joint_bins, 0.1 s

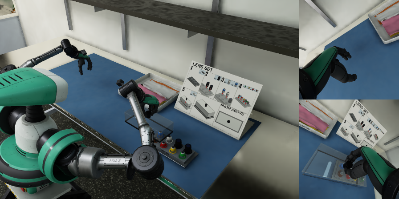R joints 117 65 -81 123 -107 91 -114, 487 -218 173, 5 0 -100, 98 -18 5, 14, tips 15 31 124, 24 60 125, 6 60 125, -10 43 56, -22 42 50. L joints 118 70 -86 97 74 -82 40, 566 379 171, -1 1 -100, -97 -26 1, 59, tips 15 -10 125, 24 -83 126, 6 -84 125, -10 -40 66, -21 -39 60. Torso joints 208. Base. Camera -241 -873 906, 62 55 -55, 66 -75 0

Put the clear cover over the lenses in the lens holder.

127 135 129 125 128 125 119 0 128 128 128 128 128 128 128 128 128 128 128 128 128 128 128 128 128 128 128 128 128 128 156 128 128 128 128 128 128 128 128 128 128 128 128 128 128 128 128 128 128 128
